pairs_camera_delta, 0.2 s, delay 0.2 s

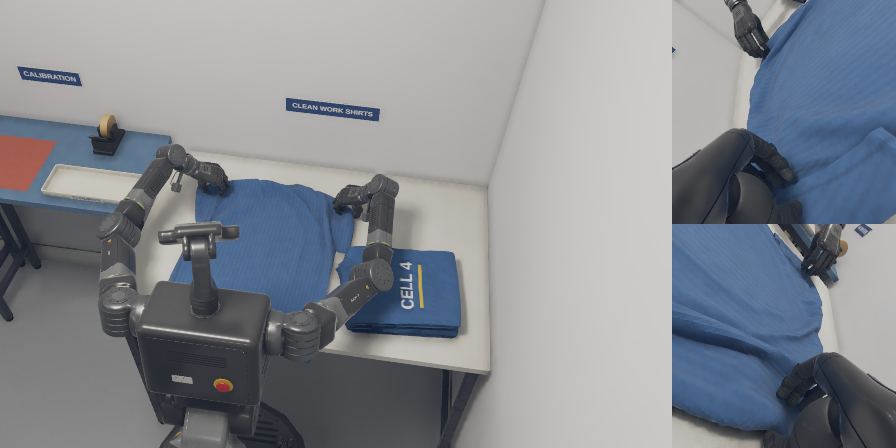R 40 -35 2175, -1 48 88, -94 -31 16, 34, tips 15 22 124, 21 71 125, 4 70 125, -13 71 121, -28 75 110. L -403 -106 2198, 0 48 88, -100 2 -2, 22, tips 15 -28 124, 21 -64 126, 4 -65 125, -12 -63 122, -28 -67 109. Base. Camera 2444, 4 -65 -76

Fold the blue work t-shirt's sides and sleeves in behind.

R: grip=-13 thumb thumb_x=+0 thumb_y=+6 thumb_z=+0 index index_x=+0 index_y=-7 index_z=+0 middle middle_x=+0 middle_y=-8 middle_z=+0 ring ring_x=+0 ring_y=-8 ring_z=+0 little little_x=+0 little_y=-7 little_z=+0 | L: position x=+0 y=+0 z=+0 grip=-15 thumb thumb_x=+0 thumb_y=-7 thumb_z=+0 index index_x=+0 index_y=+8 index_z=+0 middle middle_x=+0 middle_y=+8 middle_z=+0 ring ring_x=+0 ring_y=+6 ring_z=+0 little little_x=+0 little_y=+8 little_z=+0 | base forward=+0 left=+0 turn_left=+0.0
